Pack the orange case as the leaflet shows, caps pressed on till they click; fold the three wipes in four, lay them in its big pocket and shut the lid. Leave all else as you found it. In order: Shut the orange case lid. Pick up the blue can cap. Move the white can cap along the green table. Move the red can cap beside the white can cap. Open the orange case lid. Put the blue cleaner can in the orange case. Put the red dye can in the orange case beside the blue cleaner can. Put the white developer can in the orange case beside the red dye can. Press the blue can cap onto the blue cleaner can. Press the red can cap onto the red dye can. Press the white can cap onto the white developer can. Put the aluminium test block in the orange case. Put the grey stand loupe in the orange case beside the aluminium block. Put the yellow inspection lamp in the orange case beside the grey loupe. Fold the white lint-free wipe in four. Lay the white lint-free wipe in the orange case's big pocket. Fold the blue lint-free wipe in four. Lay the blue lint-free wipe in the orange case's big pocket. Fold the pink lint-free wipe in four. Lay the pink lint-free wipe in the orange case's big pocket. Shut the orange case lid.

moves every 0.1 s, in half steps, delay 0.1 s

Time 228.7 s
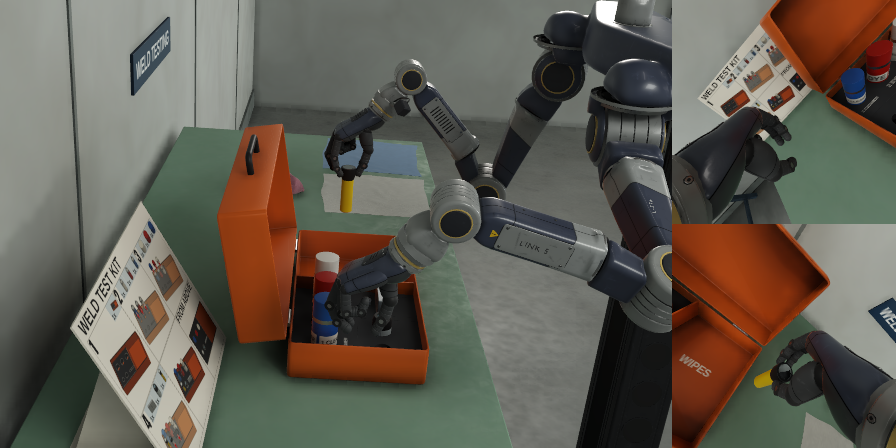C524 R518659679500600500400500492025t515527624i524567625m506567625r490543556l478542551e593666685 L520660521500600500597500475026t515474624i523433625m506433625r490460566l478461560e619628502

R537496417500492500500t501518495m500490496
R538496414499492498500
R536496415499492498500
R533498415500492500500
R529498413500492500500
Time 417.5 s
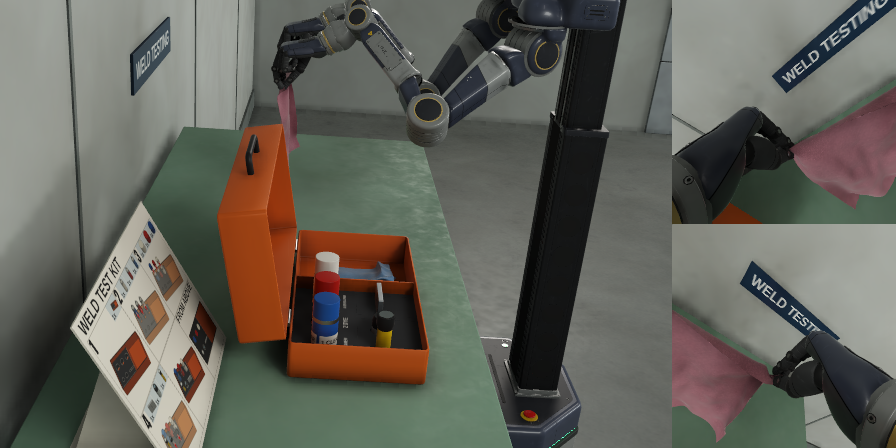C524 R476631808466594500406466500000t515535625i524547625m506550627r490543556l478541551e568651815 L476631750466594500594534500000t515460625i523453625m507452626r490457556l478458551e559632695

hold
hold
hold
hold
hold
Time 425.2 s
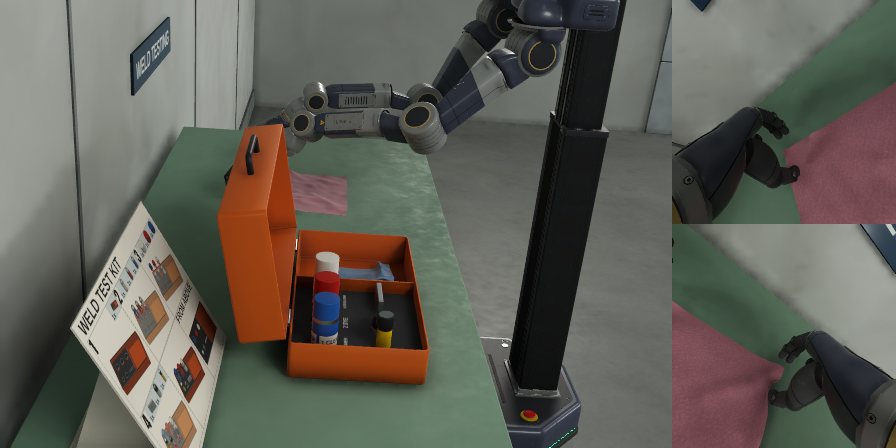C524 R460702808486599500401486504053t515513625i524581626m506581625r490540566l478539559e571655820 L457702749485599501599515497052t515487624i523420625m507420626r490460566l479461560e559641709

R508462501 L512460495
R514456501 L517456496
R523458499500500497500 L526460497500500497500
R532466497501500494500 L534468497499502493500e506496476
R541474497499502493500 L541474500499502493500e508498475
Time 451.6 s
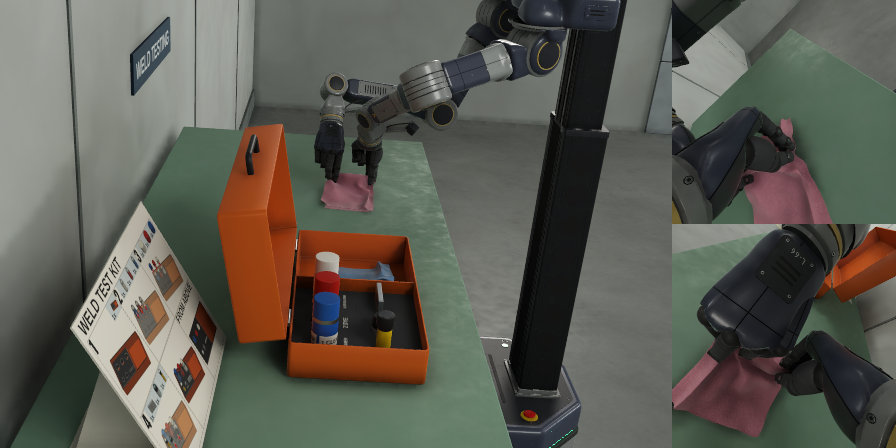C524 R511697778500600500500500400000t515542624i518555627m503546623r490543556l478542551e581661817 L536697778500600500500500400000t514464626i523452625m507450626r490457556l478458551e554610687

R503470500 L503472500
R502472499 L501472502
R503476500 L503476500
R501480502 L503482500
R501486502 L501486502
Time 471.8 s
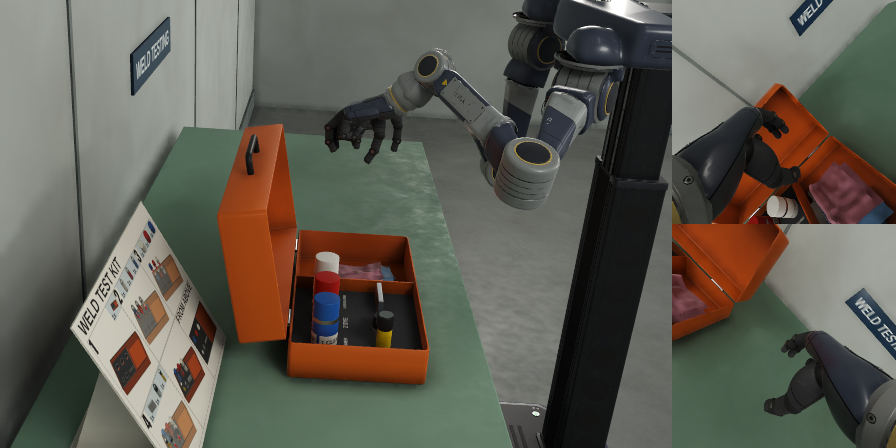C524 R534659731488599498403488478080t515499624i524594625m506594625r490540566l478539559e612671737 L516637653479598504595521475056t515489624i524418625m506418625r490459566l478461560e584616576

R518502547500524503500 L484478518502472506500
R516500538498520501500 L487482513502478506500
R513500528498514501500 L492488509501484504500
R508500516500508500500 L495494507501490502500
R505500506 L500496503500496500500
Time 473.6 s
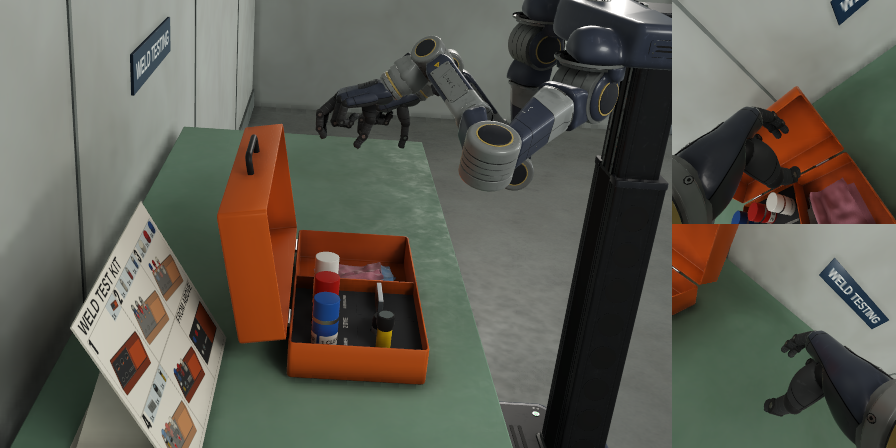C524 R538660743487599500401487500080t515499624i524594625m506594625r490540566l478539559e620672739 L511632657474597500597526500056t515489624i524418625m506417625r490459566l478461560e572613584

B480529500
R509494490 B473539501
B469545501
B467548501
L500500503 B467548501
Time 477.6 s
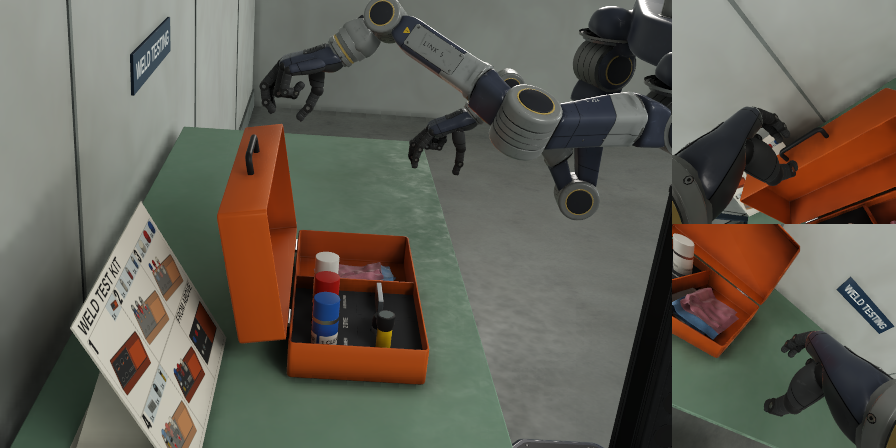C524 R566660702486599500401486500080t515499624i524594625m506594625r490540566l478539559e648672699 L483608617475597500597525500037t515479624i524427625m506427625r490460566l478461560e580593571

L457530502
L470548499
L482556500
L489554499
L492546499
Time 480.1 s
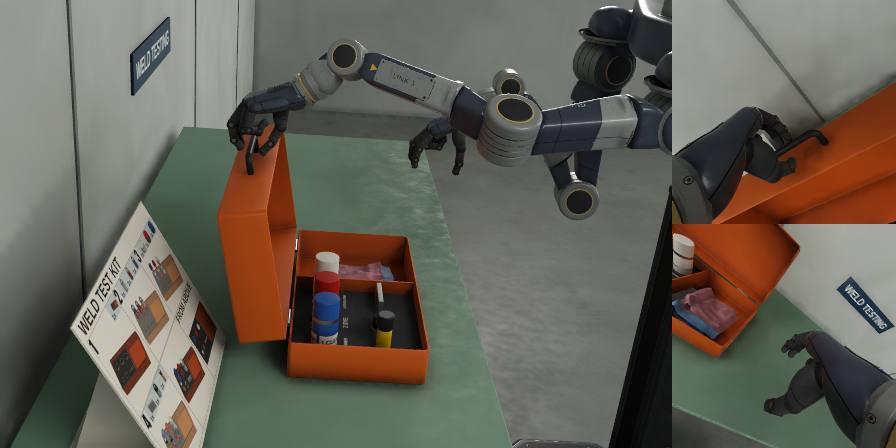C524 R566660702487599500401487500080t515499624i524594625m506594625r490540566l478539559e648672699 L470626617474597500597526500026t515474624i524433625m506434625r490460566l478461560e577601581

Lm500504500
Lt500497500i500504500m500504500
Lt500497500i500504500m501504500
Lt500497500i500504500m501504500
Lt500497500i500504500m500504500
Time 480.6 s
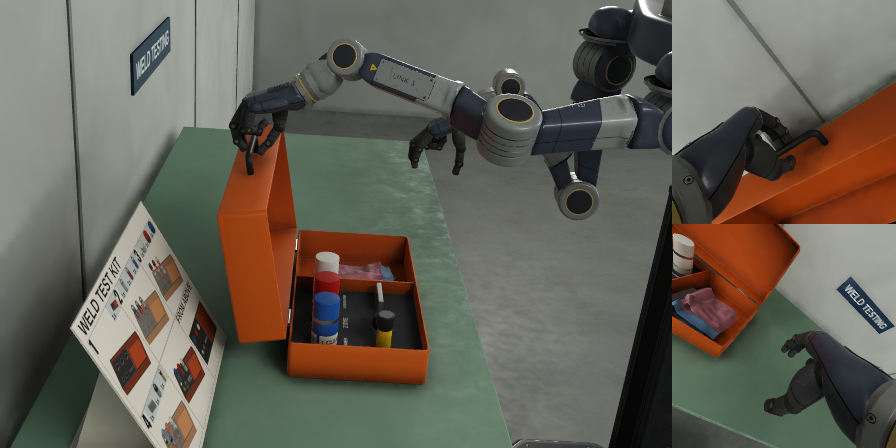C524 R566660702487599500401487500080t515499624i524594625m506594625r490540566l478539559e648672699 L470626617474597500597526500016t515470624i524439625m506440625r490460566l478461560e577601581

Lt500497500i500504500m500505500
Lt500497500i500504500m499500500
Lt500497500i500499500
Lt500497500i500499500m500499499
Lt500497501
Lt500496500
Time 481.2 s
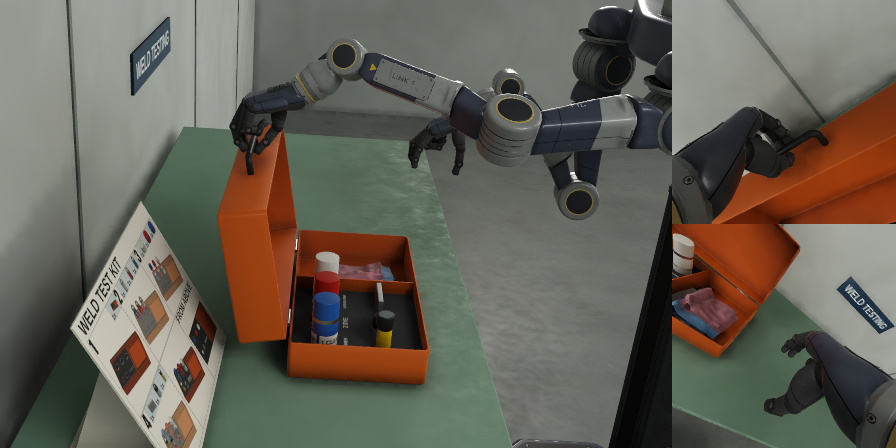C524 R566660702487599500401487500080t515499624i524594625m506594625r490540566l478539559e648672699 L470626617474597500597526500010t515466624i524441625m506441625r490460566l478461560e577601581

Lt500496500
Lt500498500i500501500
Lt500491497i499505498m500505498r500500499l501500499
Lt501483494i498509497m499508497r500500497l501500497
Lt502479491i498511496m499510495
Lr500500497
Lt502480492r500500497l501500498
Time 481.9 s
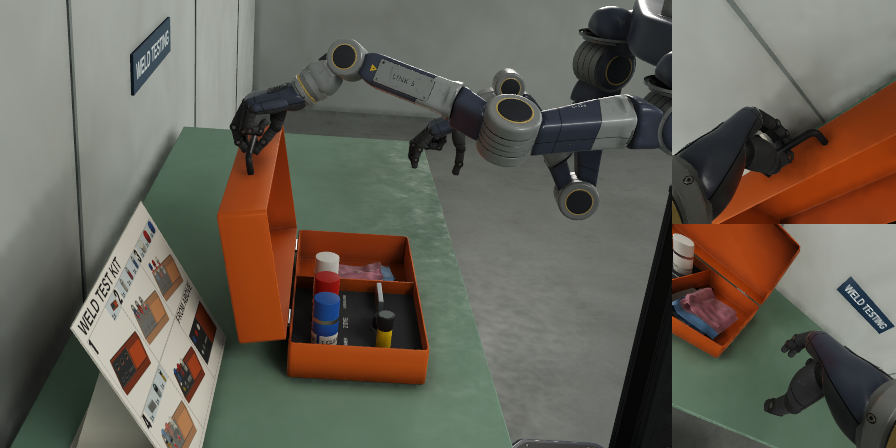C524 R566660702487599500401487500080t515499624i524594625m506594625r490540566l478539559e648672699 L470627617474597500597526500004t515462624i523443625m506442624r490460563l479461557e577601581

Ll501500498
Lr500500497l500500498
Lr500500497l500500498
hold
Lr500499497l500499498
hold
L504492499
Lr500499499l500499498
hold
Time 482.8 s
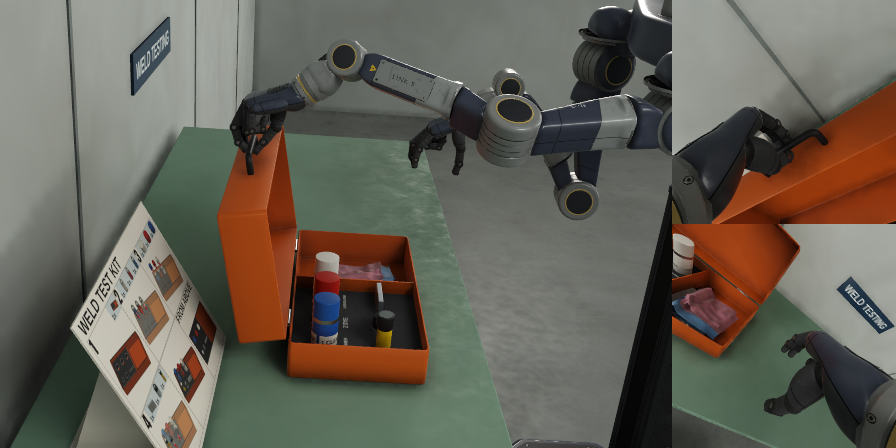C524 R566660702487599500401487500080t515499624i524594625m506594625r490540566l478539559e648672699 L470627617474597500597526500004t515462624i523443625m506442624r490459557l478460552e577601581

hold
L516488500500500503500m500508497r500499499l500499500e501496489
L528486500e508496470
L543482498499502506500e510504458
L551482499499502506500e516510453
L557484500499500506500
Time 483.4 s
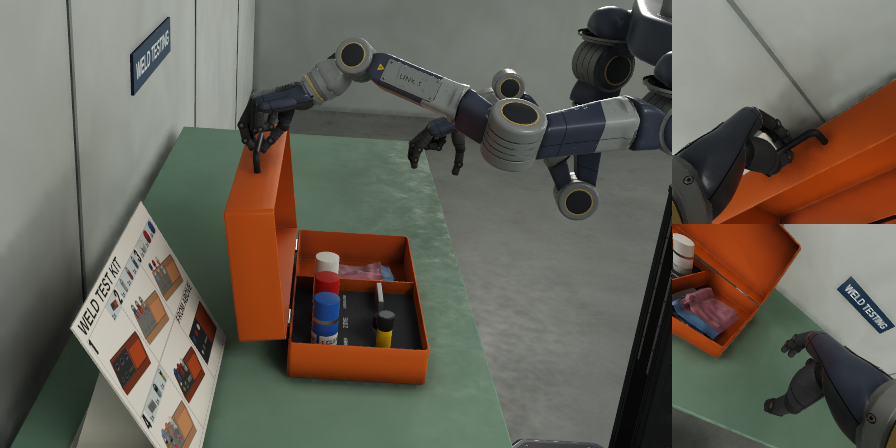C524 R566660702487599500401487499080t515499624i524594625m506594625r490540566l478539559e648672699 L474625617472596500596528500005t515462624i523443625m507442625r490458556l478458551e579601574

L557480500501500504500
L557484500501500504500
L555486501499500506500
L557488500499500506500
L557490500501500504500e518508469
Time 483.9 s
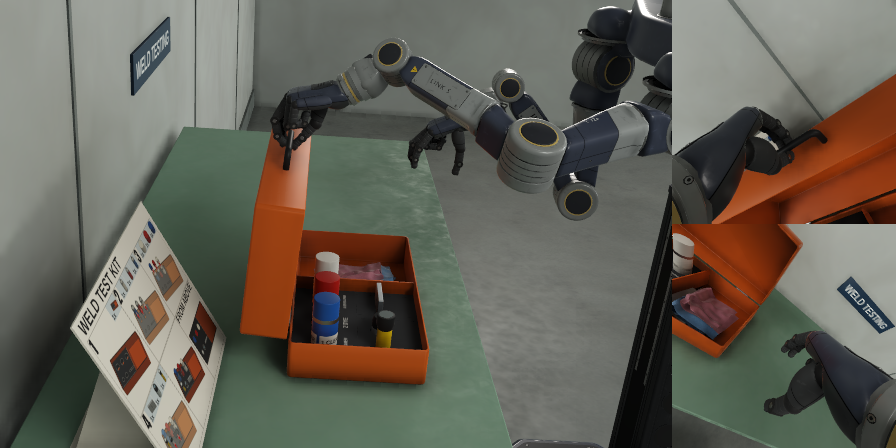C524 R566660702487599500401487500080t515499624i524594625m506594625r490540566l478539559e648672699 L488623617467594500594533500005t515463624i523443625m507443625r490458556l478458551e584605562

L557490500501500504500e518508472
L557492500499500506500e518512475
L557496500499500506500e518514477
L557496500499500506500t502477491i499507498r499499500e519512476
L557498500499500506500e517512480
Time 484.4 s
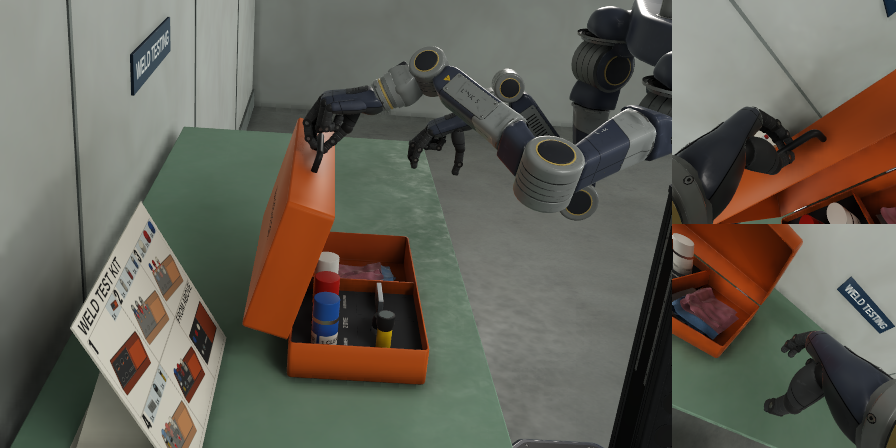C524 R566660702487599500401487500080t515499624i524594625m506594625r490540566l478539559e648672699 L502624617461592500592539500005t516464625i523444625m507444624r490458556l478458551e590609554

L560502500501500504500e521516478
L557504500501500504500e519516482
L555508501498500504500e519516482
L555510501498500504500e518520485
L555514501501500504500e521522485
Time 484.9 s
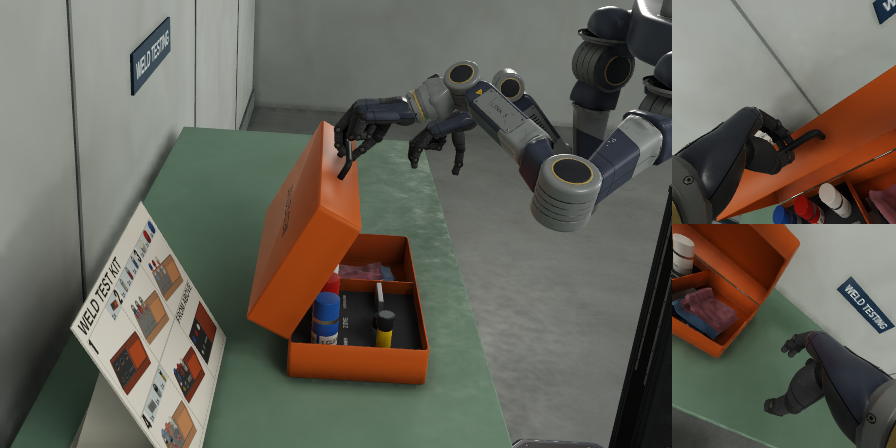C524 R566660702487599500401487499080t515499624i524594625m506594625r490540566l478539559e648672699 L515626617456590500590544500006t516464625i524442626m507442625r489457556l478458551e596614549

L554516499501500504500e523522486
L552518501498500504500e521524488
L551522499498500504500i498510496e522526489
L550524500498500504500e524528488
L550528500501500504500e526526491
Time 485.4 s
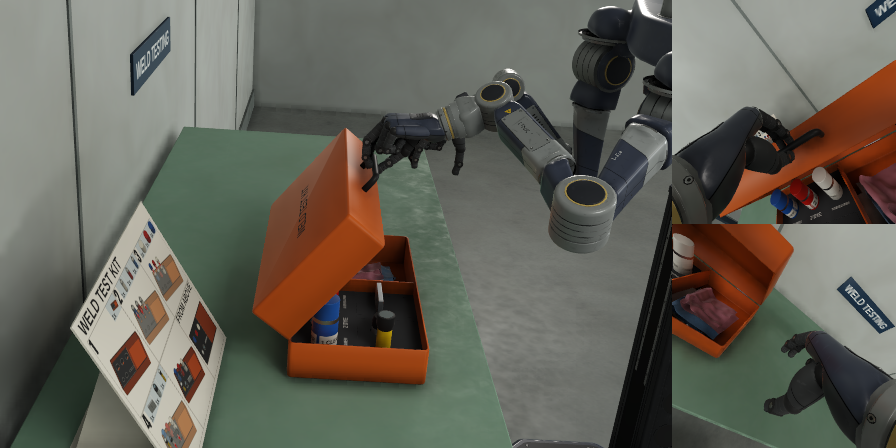C524 R566660702487599500401487500080t515499624i524594625m506594625r490540566l478539559e648672699 L528632617451587500587549500007t516463625i524442626m507442625r489457556l478458551e602621545

L550530500501500504500e526526491
L547532500498500504500e528528493
L544532500498500504500e529528494
L544534500500500503500e532528494
L544538500500500503500e532528494
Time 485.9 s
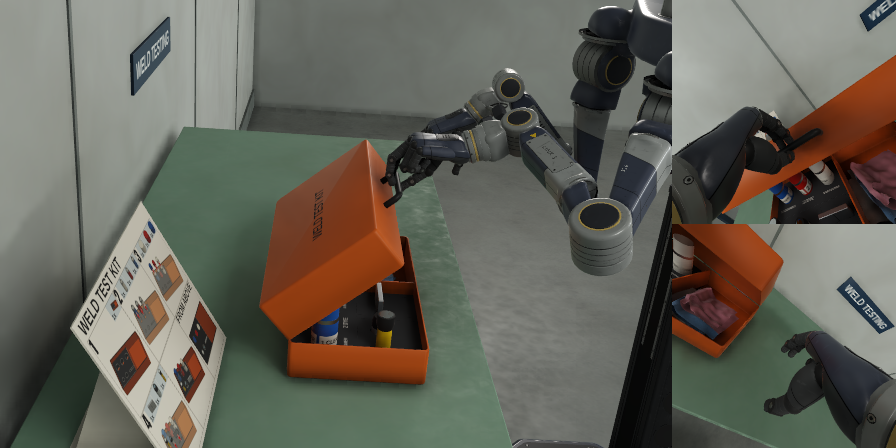C524 R566660702487599500401487500080t515499624i524594625m506594625r490540566l478539559e648671699 L539640617446584500584554500007t516463625i524442626m507442625r489457556l478458551e610629542

L541540500500500503500e532526494
L538542499498500504500e533524496
L537544501498500504500e533522496
L536546499500500503500e532518494
L534548500500500503500e530516496
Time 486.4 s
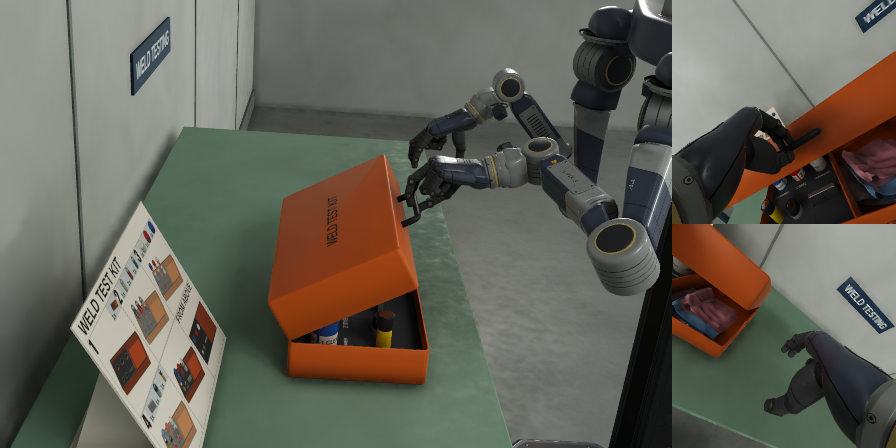C524 R566660702487599500401487500080t515499624i524594625m506594625r490540566l478539559e648672699 L548650617441581500581559500007t516464625i524442625m507442625r489457556l478458551e619636541

L531548500498500504500e526514497
L528548500498500504500e522510498
L526548500501500504500e520510499
L523548499501500504500e518508500
L523550499500500503500e514508504
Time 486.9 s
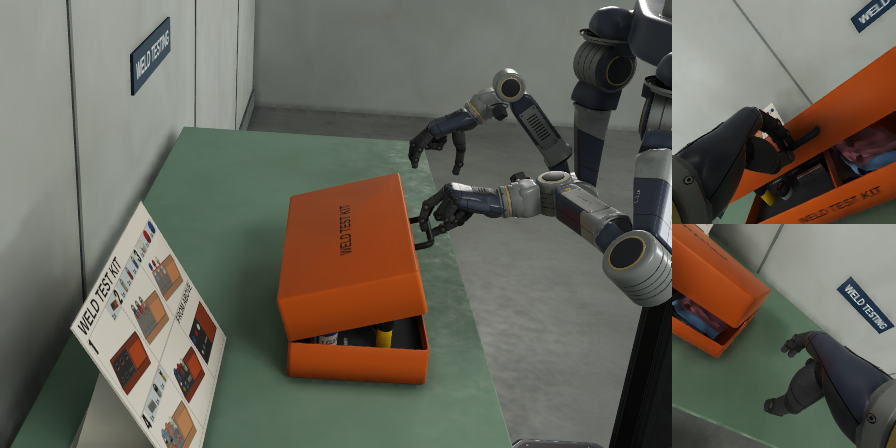C524 R566660702487599500401487499080t515499624i524594625m506594625r490540566l478539559e648672699 L555663617437577500577563500006t516464625i524443625m507442625r489457556l478458551e627640540

L520550499498500504500e509510505
L517548499499500506500e507510505
L513542500501500504500e505510506
L510538500500500503500e504508507
L507530499t502476490i498508497m499507497e501506507
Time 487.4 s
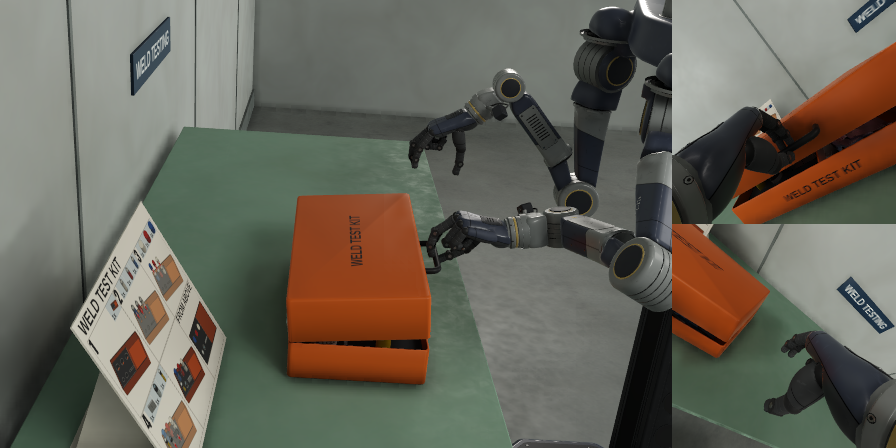C524 R566660702487599500401487500080t515499624i524594625m506594625r490540566l478539559e647672699 L560676617433574500574567500006t515465625i524443625m507443624r489457556l478458551e630642541

L506520501498500501500
hold
hold
L502498499
hold
L500504500t502481493i499506498m499504499
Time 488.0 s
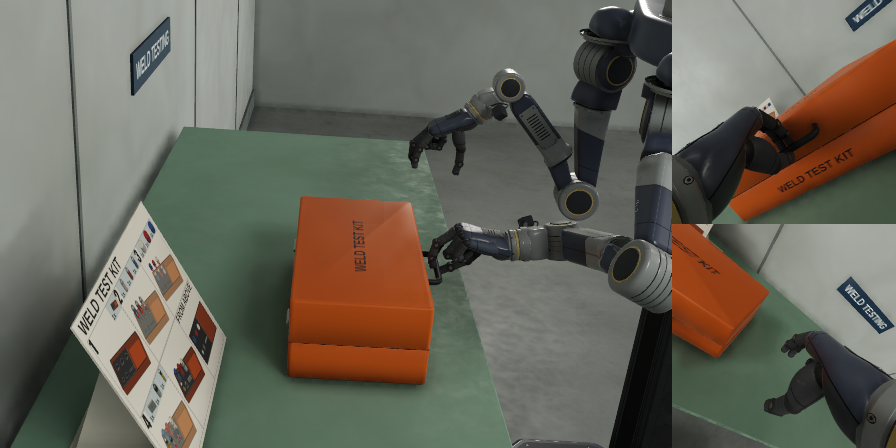C524 R566660702487599500401487500080t515499624i524594625m506594625r490540566l478539559e648672699 L561681617432573500573568499006t515465625i524443625m507443624r489457556l478458551e630643542

Lt500493498i500502499m500502499
Lt500501500i500499500m500499500
Lt500502500i500498500m500498500
Lt500503500i500497500m500497500
Lt500504500i500496500m500496500
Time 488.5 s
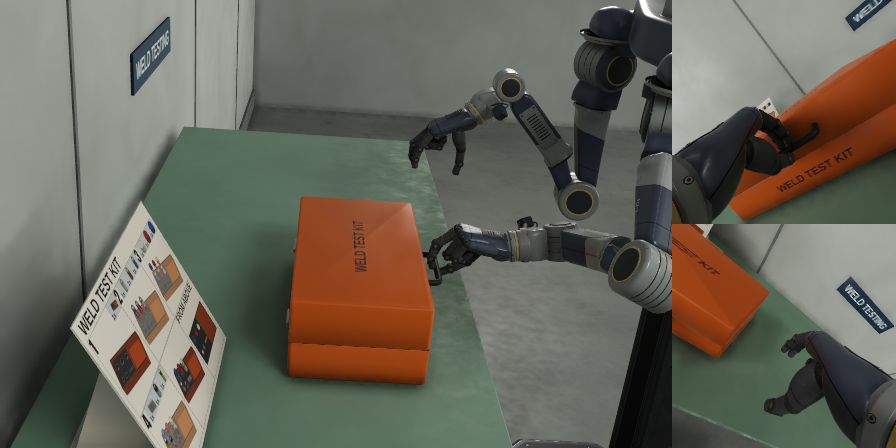C524 R566660702487599500401487500080t515499624i524594625m506594625r490540566l478539559e648672699 L560681617432573500573568500010t515467625i524442625m506442624r489457556l478458551e630643542

Lt500512499i500488500m500488500r500502503l501502503
L503498500t500510499m500490501r500501503l500501503
Lt500507499m500492501r500502507l501502505
Lr500500504l500501502
Lr500500504l500500502
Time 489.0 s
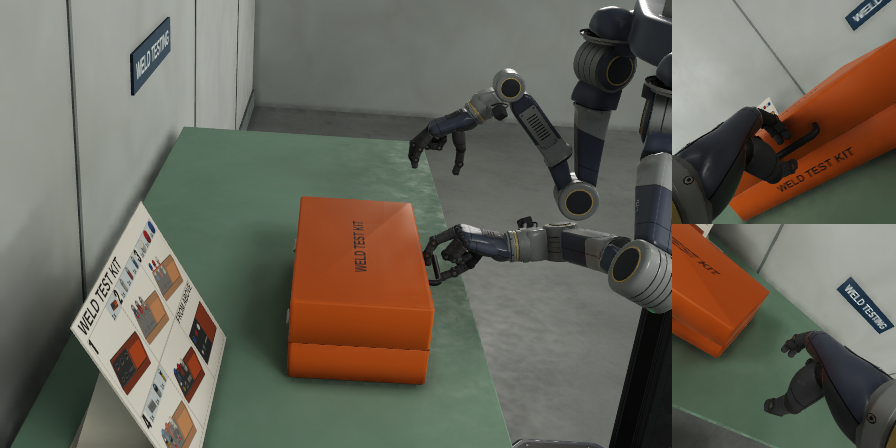C524 R566660702487599500401487500080t515499624i524594625m506594625r490540566l478539559e648672699 L560681617432573500573568499033t515478624i524430625m506430625r490458560l478459554e630643542

Lr500500502l500500502
Lr500500502
L503498500t500499500r500500502
Lr500500501l501500501
L503498500r500501501l501500501
L504498502
Lr500501501l500500501
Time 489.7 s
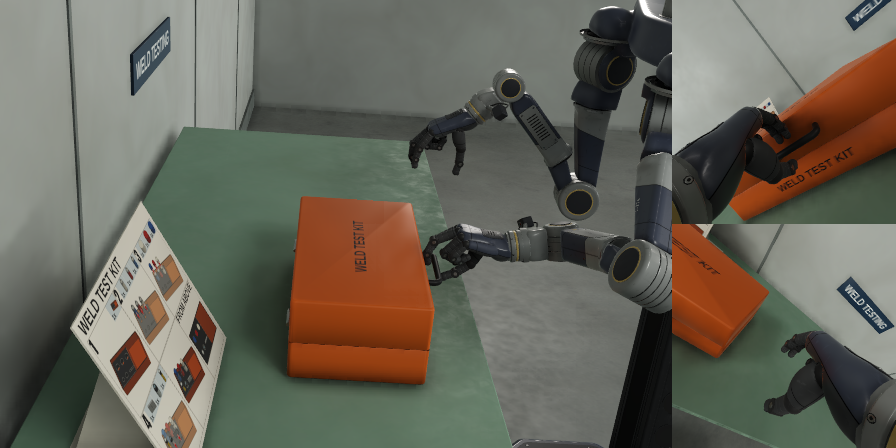C524 R566660702487599500401487500080t515499624i524594625m506594625r490540566l478539559e648672699 L561681617432573500573568499033t515477624i524429625m506429625r490459565l478460558e630643542

Ll500501501
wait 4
L501500502
L501502502
hold
hold
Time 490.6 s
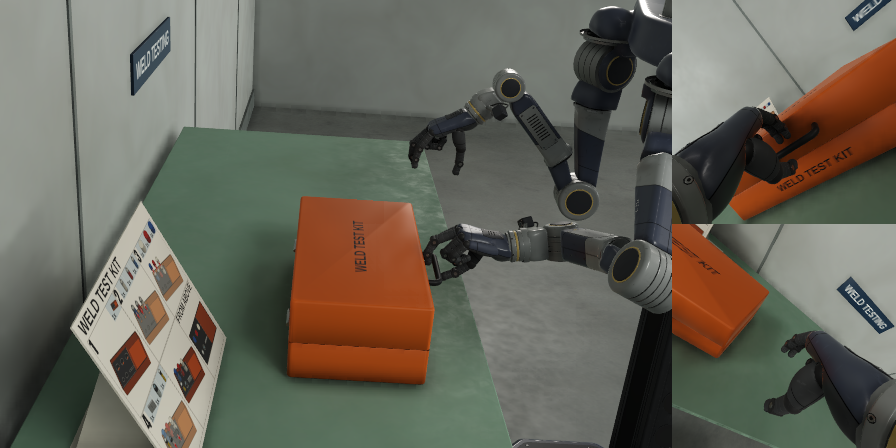C524 R566660702487599500401487500080t515499624i524594625m506594625r490540566l478539559e648672699 L561681617432573500573568500033t515477624i524429625m506429625r490460566l478461559e630643542

hold
L510488500t500508500i500492500m500491500
L520476499t500517500i500483500m500483500
L530466499502500499500t500521500i500479500m500479500
L535458495501500494500i500485500
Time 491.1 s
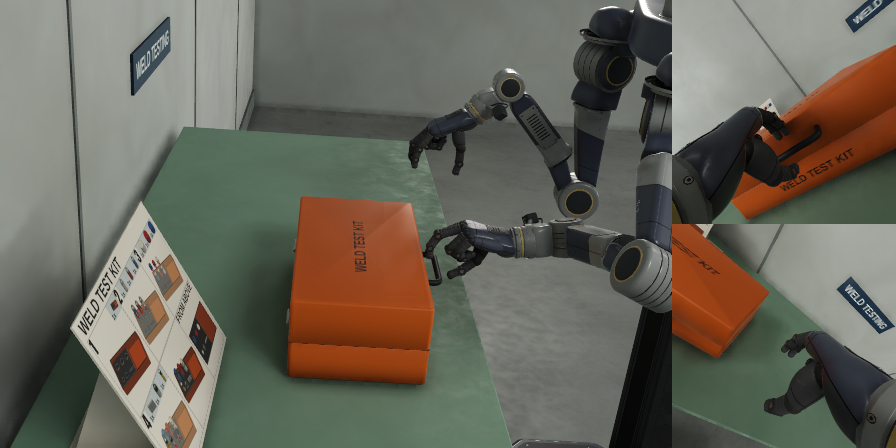C524 R566660702487599500401487500080t515499624i524594625m506594625r490540566l478539559e648672699 L563678617432573500573568500055t515488624i524418625m506418625r490460566l478461559e630643541

L531452487500498487500
L523450481499498480500
L514450473500500474500
L507452468500500472500
L501454463501500473500
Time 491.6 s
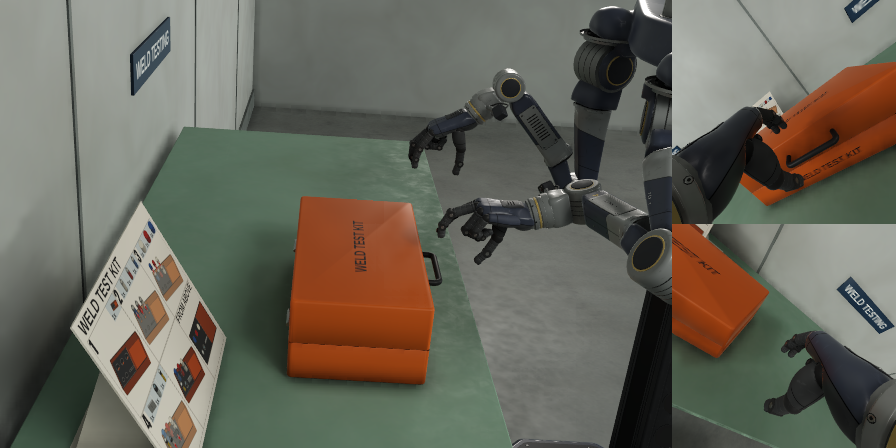C524 R566660702487599500401487500080t515499624i524594625m506594625r490540566l478539559e648672699 L570666612446584500584554500077t515499624i524407625m506407625r490460566l478461559e633636535

L496456461501500476500
L492458460499500477500e506432469
L490460459499500477500e504424471
L491462464499500480500e508428475
L493468470500500484500e512436480
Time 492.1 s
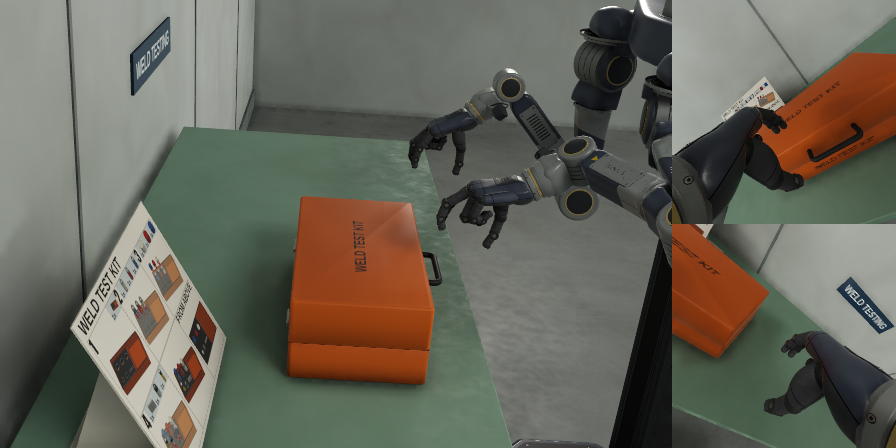C524 R566660702486599500401486500080t515499624i524594625m506594625r490540566l478539559e648672699 L568654600466594500594534500077t515499624i524407625m506407625r490460566l478461559e636619526

L494476477501500489500e509452490
L496484485501500492500
L499490493
hold
hold
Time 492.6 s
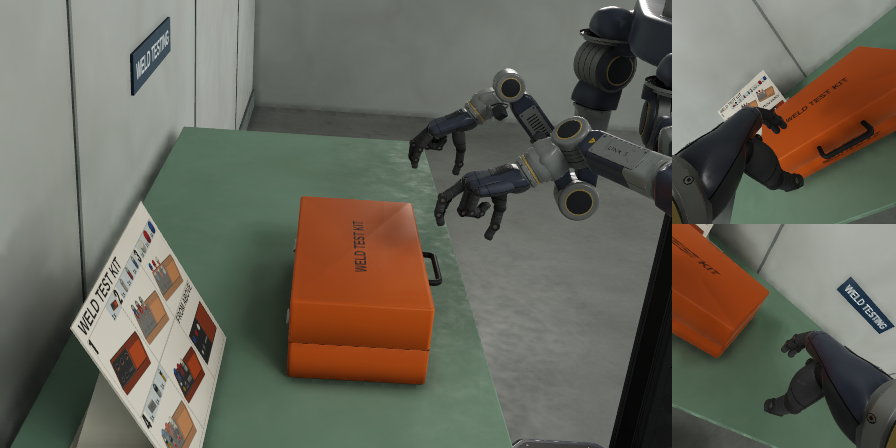C524 R566660702487599500401487500080t515499624i524594625m506594625r490540566l478539559e648672699 L567650596474596500596526500077t515499624i524407625m506407625r490460566l478461559e639607523

hold
hold
hold
hold
hold
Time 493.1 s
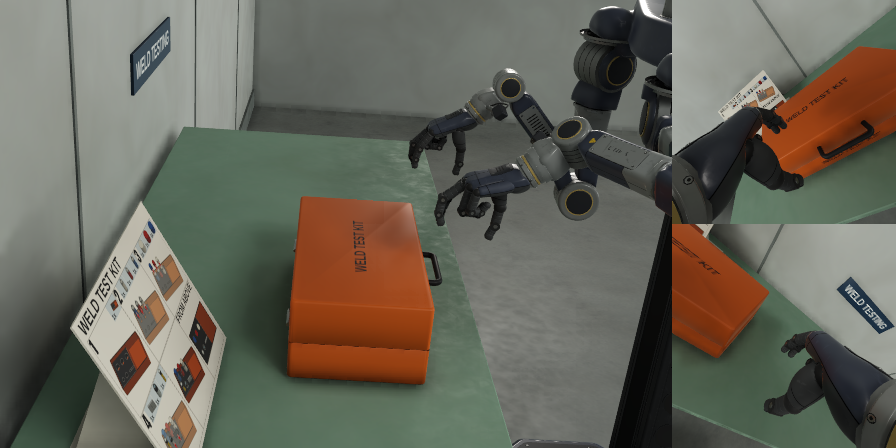C524 R566660702487599500401487500080t515499624i524594625m506594625r490540566l478539559e647672699 L567650596474596500596526500077t515499624i524407625m506407625r490460566l478461559e639607523

hold
hold
hold
hold
hold
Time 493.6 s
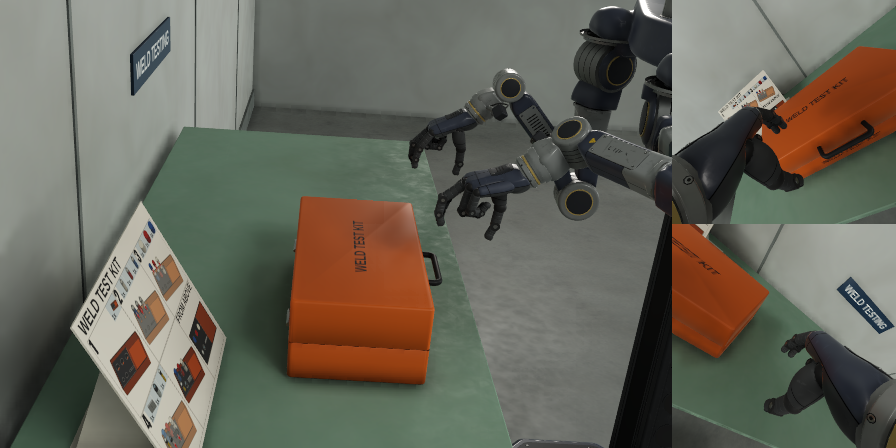C524 R566660702487599500401487500080t515499624i524594625m506594625r490540566l478539559e647672699 L567650596474596500596526500077t515499624i524407625m506407625r490460566l478461559e639607523

done
